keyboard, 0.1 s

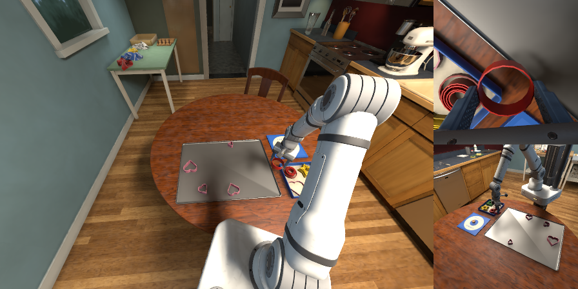R 353 683 471, -1 100 0, -78 -1 63, 67. Base. Camera 1517, 0 75 66, 100 0 0

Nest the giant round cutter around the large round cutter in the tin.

> d18 f3 s6 e1 x4
